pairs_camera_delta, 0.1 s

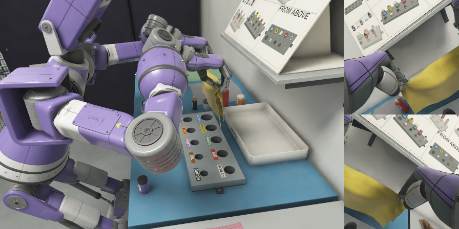R 139 -83 736, 42 75 51, 90 -41 -13, 0, tips 14 47 121, 17 58 125, 3 54 124, -13 52 121. L 120 -177 893, 42 76 50, -90 41 13, 0, tips 13 -42 122, 22 -51 126, 5 -53 124, -12 -47 122. Base. Camera 597, -8 -85 -52

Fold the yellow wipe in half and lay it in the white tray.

R: position x=+0 y=+0 z=+0 thumb thumb_x=+5 thumb_y=+25 thumb_z=-14 index index_x=+3 index_y=-20 index_z=-9 middle middle_x=+2 middle_y=-7 middle_z=-4 ring ring_x=+0 ring_y=+0 ring_z=+0 | L: position x=+0 y=+0 z=+0 thumb thumb_x=+7 thumb_y=-30 thumb_z=-16 index index_x=-4 index_y=+26 index_z=-13 middle middle_x=-1 middle_y=+8 middle_z=-4 ring ring_x=+0 ring_y=+0 ring_z=+0 | base forward=+2 left=-8 turn_left=+0.0
